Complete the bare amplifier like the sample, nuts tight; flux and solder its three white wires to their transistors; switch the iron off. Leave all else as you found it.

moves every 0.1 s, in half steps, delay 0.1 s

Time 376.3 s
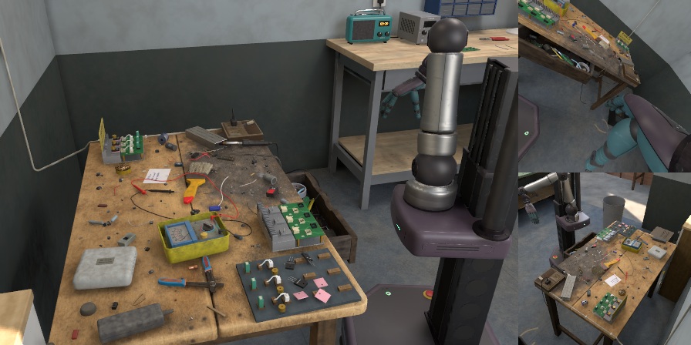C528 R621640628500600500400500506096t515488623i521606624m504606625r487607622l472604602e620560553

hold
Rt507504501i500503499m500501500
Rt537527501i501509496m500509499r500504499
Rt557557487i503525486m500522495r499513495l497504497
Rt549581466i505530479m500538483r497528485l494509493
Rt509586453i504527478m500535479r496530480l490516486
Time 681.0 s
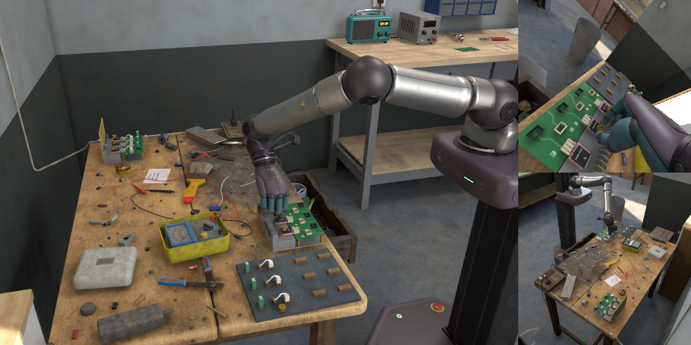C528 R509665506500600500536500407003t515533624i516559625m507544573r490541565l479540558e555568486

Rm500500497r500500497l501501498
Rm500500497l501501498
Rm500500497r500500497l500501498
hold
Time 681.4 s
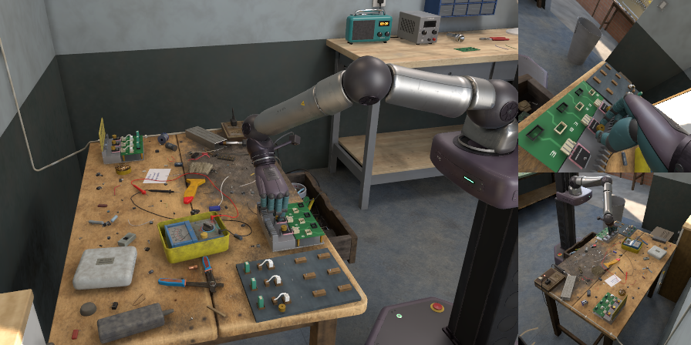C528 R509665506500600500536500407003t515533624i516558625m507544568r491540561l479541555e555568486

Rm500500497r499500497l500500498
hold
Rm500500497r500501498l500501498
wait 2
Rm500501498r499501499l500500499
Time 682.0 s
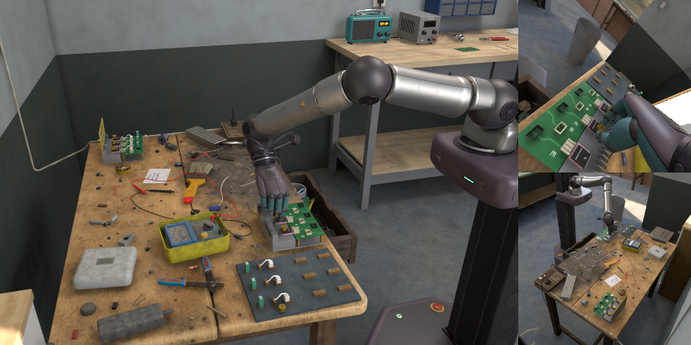C528 R509665506500600500536500407003t515533624i516558625m507544564r490541557l478542552e555568486

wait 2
Rt501506498i501495498m500499502r500499501l500500501
Rt500496500i500504500m500499503r501499503l500500502
Rt498495500i501504500m500499504l501499503
Rt494497500i505502500r500500503
Rt490502500i509499500m500500502
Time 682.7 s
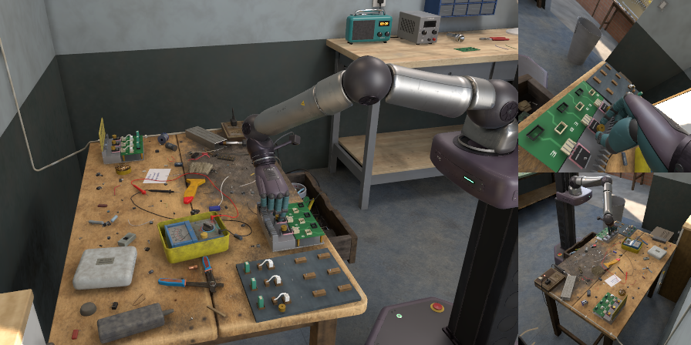C528 R509665506500600500536500407007t515530624i516561625m507544566r490541559l478541553e555568486

Rt489505500i510495500m500500502r500500502l500500501
Rt494507500i507494500l500500501
Rt501508500i501492499m500500502l500500501
Rt507511499i495490497r500500501
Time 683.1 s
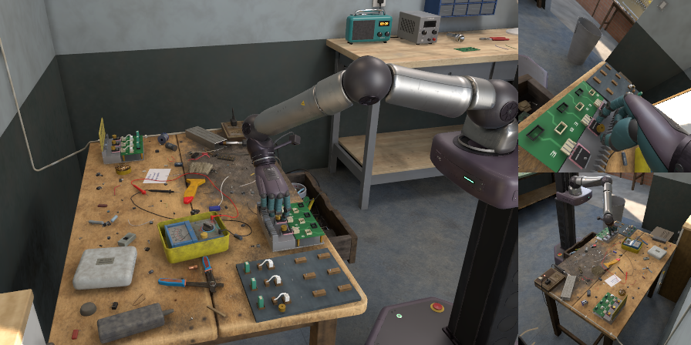C528 R509665506500600500536500407002t503534624i528558625m507543568r490541561l478541555e555568486

Rt510511498i494488496
Rt510506499i495492497l501500501
Rt510506499r500500501
Rt511506499m500500501
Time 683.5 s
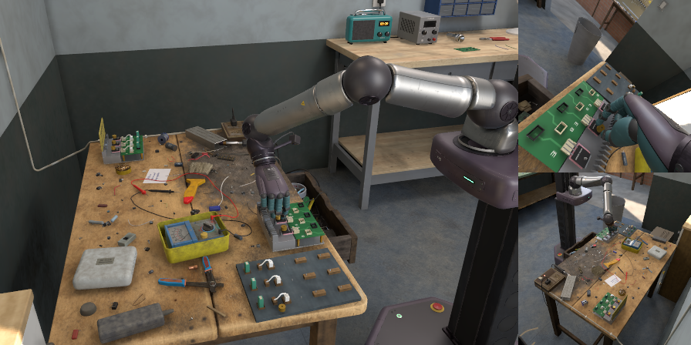C528 R509665506500600500536500407000t505539624i525554625m507544570r490541562l479541556e555568486

Rt511507498i496492496
Rt512508497
Ri496491496
Rt512509497i497490496
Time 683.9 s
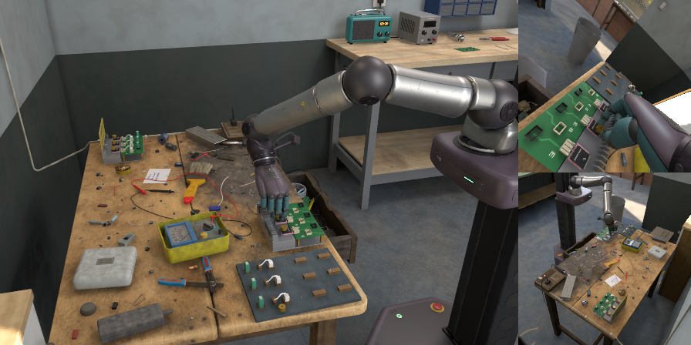C528 R509665506500600500536500407000t507538624i521556625m507544570r490541563l479541556e555568485

R503498503500500500500
hold
Rt509508498i501491497
Rt508500500i500499499
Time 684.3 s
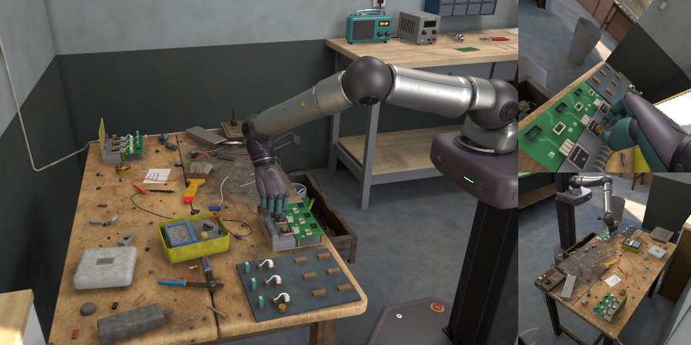C528 R508665506500600500537500407000t509537624i517556625m507544570r490541563l479541556e555568485

Rt507493501i499506500
Rt507492501i499506500
hold
Rt501498500
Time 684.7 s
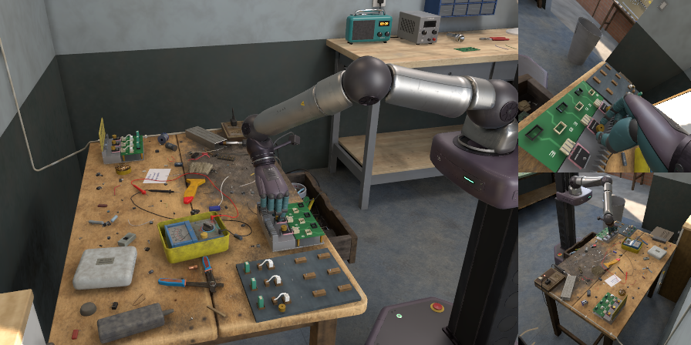C528 R509665506500600500536500407008t515530625i516562625m507544571r490541563l479541556e555568486

Rt499499500
Rt499500500
Rt500501500m500500501r500500501l500500501
Rt500501500i499501500m499500502r500500502l500500502
Ri499502500m499500502
R502498501t500499500i500503500m500500502r499500502l500499501
R502496501m500500502l500499501
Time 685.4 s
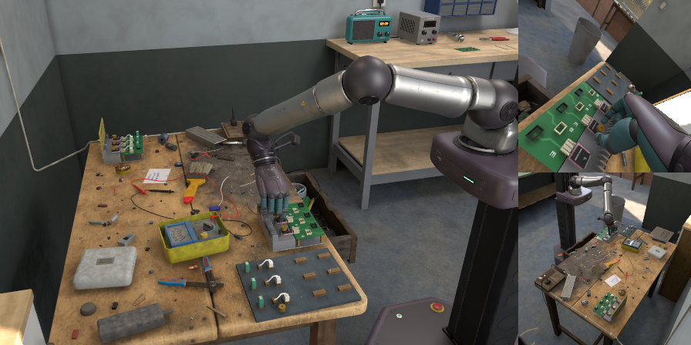C528 R509665506500600500536500407009t515529625i515564625m506544573r490541565l479541558e555568486

R502490501i500502500r500499501
R501482498500502500500t500499500l500499501
R502472491500506500500
R502462473500516500500
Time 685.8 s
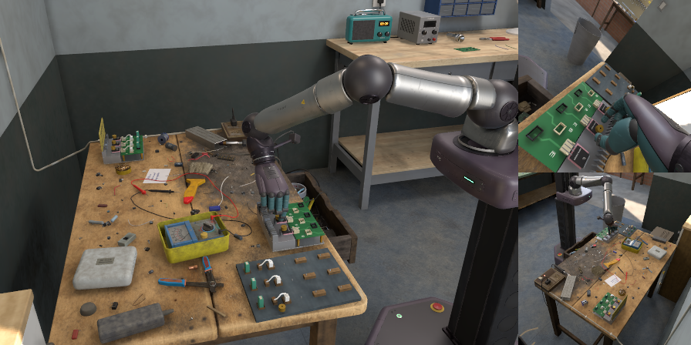C528 R509663506500600500536500407012t515528624i515566625m506544574r490540566l478539559e555567485

R501456453500528500500
R498454425500544500500
R499456402500558500500
R498462382500570500500
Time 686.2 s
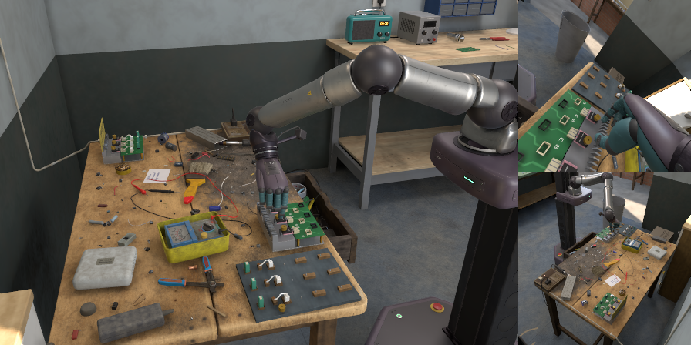C528 R508656497500600500517500401012t515528624i515566625m506544574r490540566l478539560e560559479

R498468370500578500500
R498478364500582500500e581446408
R497484361500584500500e586456405
R499494360499584502500
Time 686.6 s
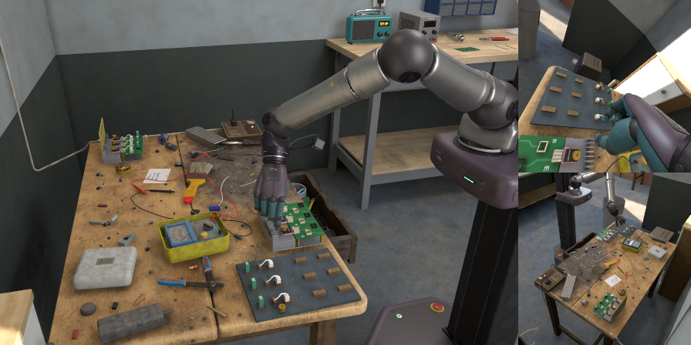C528 R508653476500600500475500403012t515528624i515566625m506544574r490540566l478539560e572550466

R499500360499584502500
R499510362499584502500
R498518364500582500500
R498526370500578500500
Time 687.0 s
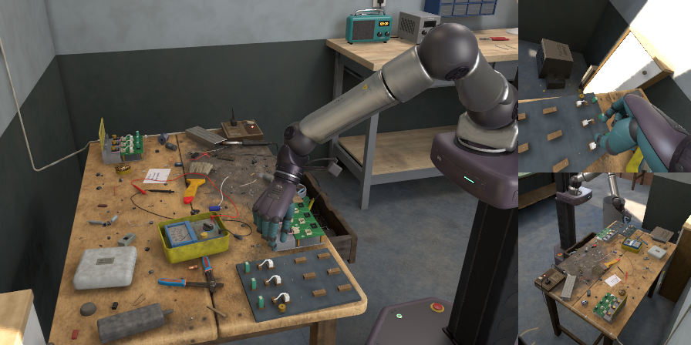C528 R507653457500600500440500420012t515528624i515566625m506544574r490540566l478539560e582547455

R499532381502572501500e575524427
R499538402502560501500
R500540423500548503500
R499540452500530503500
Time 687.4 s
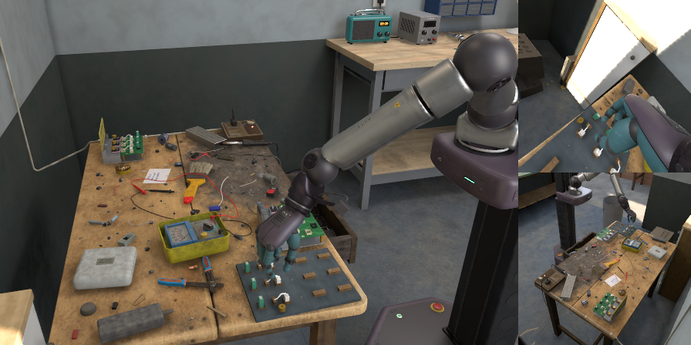C528 R507658439501600500415501448012t515528624i515566625m506544574r490540566l478539560e594549444

R499538473499518502500
R501530490
R501522496
hold
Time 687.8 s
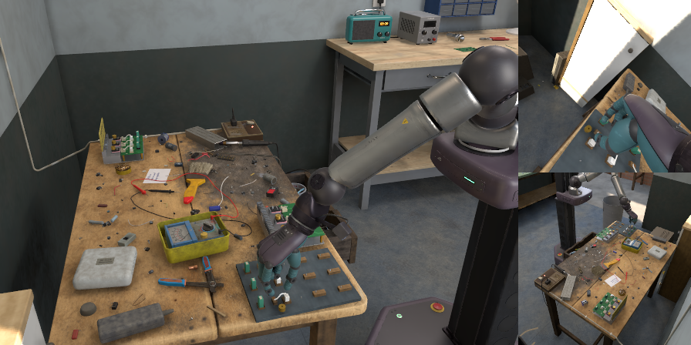C528 R507664434500600500409500458012t515528624i515566625m506544574r490540566l478539560e596554440

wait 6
R502498504
hold
hold
hold
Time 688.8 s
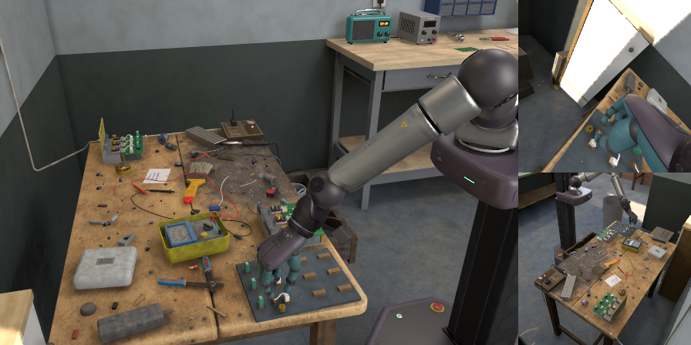C528 R507665434500600500409500458012t515528624i515566625m506544574r490540566l478539560e596555440

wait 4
R501502498
R504508495
R506516490
R509522487
R508526488
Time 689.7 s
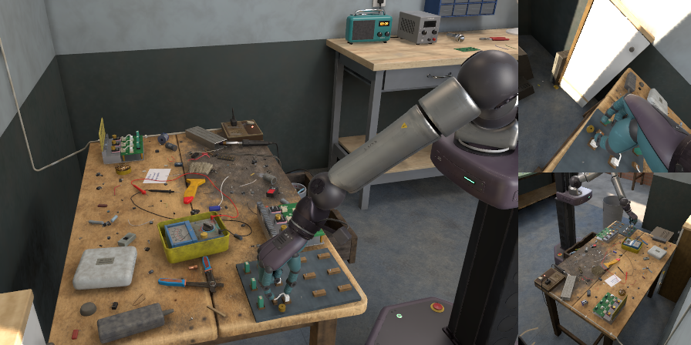C528 R507667433500600500409500458012t515528624i515566625m506544574r490540566l478539560e596556440

R506526492e503524487
R503524497e499526489
R501520498
R502516501
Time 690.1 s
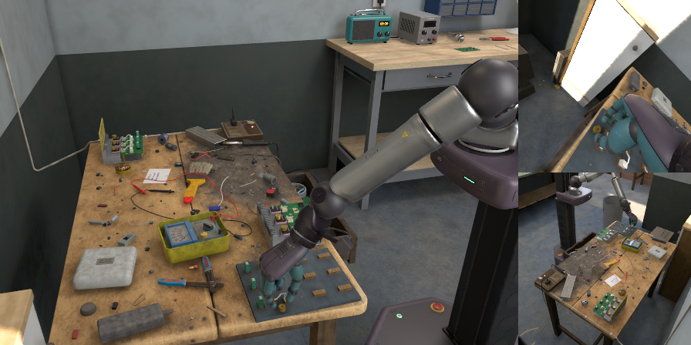C528 R508671431500600500409500458012t515528624i515566625m506544574r490540566l478539560e596560438

R502512501
hold
hold
hold
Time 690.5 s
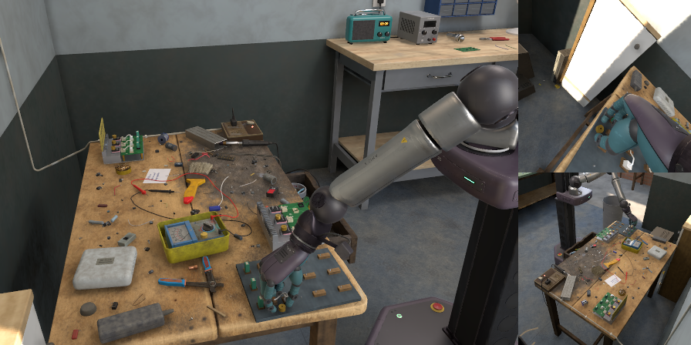C528 R508673431500600500409500458012t515528624i515566625m506544574r490540566l478539560e595561437

hold
Rt500506500i500497500
hold
Ri500497501
Rt500505500i500496501
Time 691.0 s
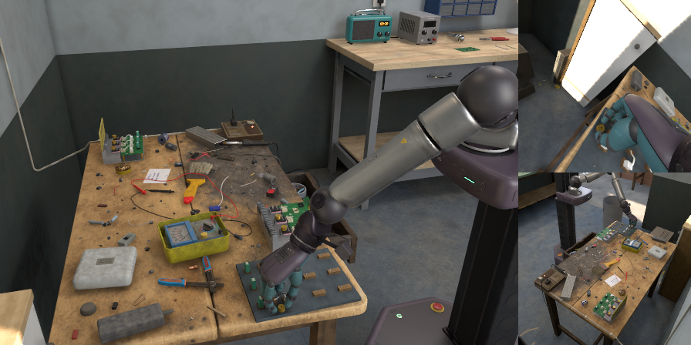C528 R508673431500600500409500458006t515533625i516564625m506544574r490540566l478539560e595561437

Rt500505500i500495500
Rt500505500i501493500
Rt500503499i501495499
Rt500507497i501491497m500500498r500501498l501500498
